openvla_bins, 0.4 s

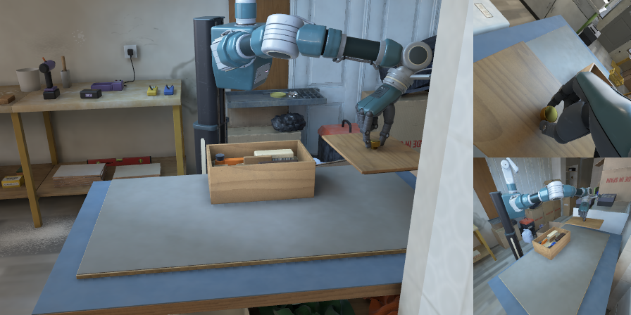R 339 -39 1099, 1 93 36, -93 15 -34, 13, tips 15 26 125, 15 63 126, 6 45 63, -10 42 56, -22 42 51. Base. Camera 557, -2 -93 -36

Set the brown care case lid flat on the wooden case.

125 126 129 128 128 127 0 128 128 128 128 128 128 128 128 128 128 128 128 128 128 128 47 132 128
